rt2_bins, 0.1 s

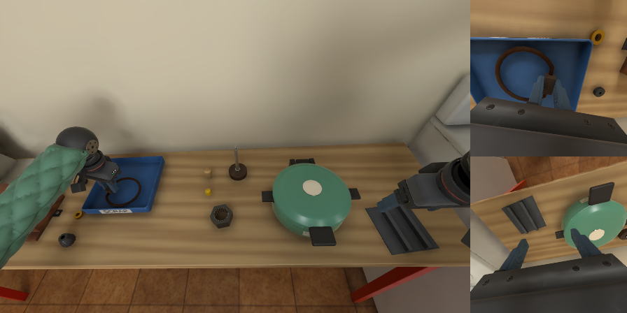R 462 -43 187, 26 0 -97, 0 100 0, 85. L 630 732 41, 2 12 -99, 20 97 12, 19. Camera 243 274 601, 67 6 -74, 1 -100 -7

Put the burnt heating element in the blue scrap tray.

0 128 128 128 128 128 128 58 128 128 125 128 128 128 255
